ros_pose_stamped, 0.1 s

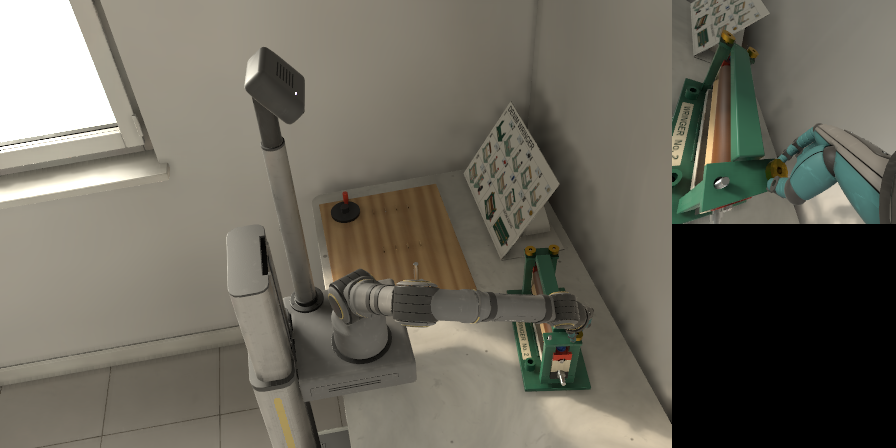R 549 -122 936, 0 1 -100, 83 55 0, 10, tips 10 24 104, 14 55 105, 6 38 53. Base. Camera 13 -1085 2283, 2 74 -67, 98 -13 -12
pose: {position: {x: 0.5490, y: -0.1216, z: 0.9365}, orientation: {x: -0.473, y: -0.881, z: -0.003, w: 0.001}}
gripper: {position: 0.0102}
thumb: {thumb_x: 0.0101, thumb_y: 0.0237, thumb_z: 0.1038}
index: {index_x: 0.0136, index_y: 0.0548, index_z: 0.1052}
middle: {middle_x: 0.0058, middle_y: 0.0382, middle_z: 0.0527}
base: {forward: 0.0000, left: 0.0000, turn_left: 0.000}

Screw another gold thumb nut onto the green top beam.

pose: {position: {x: 0.5495, y: -0.1218, z: 0.9374}, orientation: {x: -0.559, y: -0.829, z: 0.001, w: -0.001}}
gripper: {position: 0.0000}
thumb: {thumb_x: 0.0200, thumb_y: 0.0629, thumb_z: 0.0808}
index: {index_x: 0.0217, index_y: 0.0151, index_z: 0.0794}
base: {forward: -0.0001, left: -0.0001, turn_left: 0.000}
